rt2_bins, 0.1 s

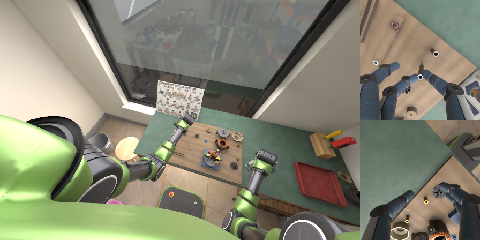R 454 -387 109, -3 2 -100, -71 71 3, 58, tips 0 -21 145, 12 48 147, -12 61 146. L 588 135 91, -3 -2 -100, 87 50 -4, 24, tips 0 13 145, 12 -49 147, -12 -9 147. Base. Camera 103 20 947, 54 17 -82, 29 -96 0

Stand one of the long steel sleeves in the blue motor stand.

0 128 128 128 128 128 128 138 128 128 128 128 128 128 128 128 128 120 119 139 128 128 128 235 128 128 128 128 128 128 128 128 128 128 128 128
